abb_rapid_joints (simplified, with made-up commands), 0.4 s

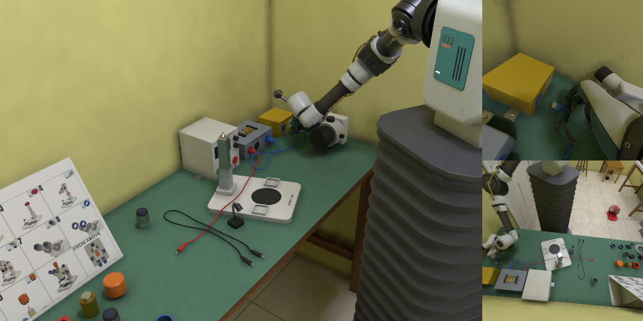R joints -34 51 63 21 -58 159, 33 -745 745, 17 -29 -94, -85 -52 0, 5, tips 18 33 106, 18 60 109, 6 46 62, -10 43 55, -22 42 50. Torso joints 418. Base. Camera 757 680 1570, -28 -81 -51, -94 35 -4
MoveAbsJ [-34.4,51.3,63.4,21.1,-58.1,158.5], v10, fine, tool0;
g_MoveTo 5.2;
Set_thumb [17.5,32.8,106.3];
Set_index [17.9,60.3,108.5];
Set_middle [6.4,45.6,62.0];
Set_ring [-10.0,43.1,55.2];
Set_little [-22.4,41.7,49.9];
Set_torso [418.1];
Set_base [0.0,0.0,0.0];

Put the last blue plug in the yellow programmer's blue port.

MoveAbsJ [-34.3,51.4,63.7,21.1,-58.5,158.5], v10, fine, tool0;
g_MoveTo 0.0;
Set_thumb [18.5,43.9,100.5];
Set_index [20.4,48.2,100.8];
Set_middle [6.4,45.6,62.1];
Set_ring [-10.1,43.1,55.1];
Set_little [-22.1,41.6,49.9];
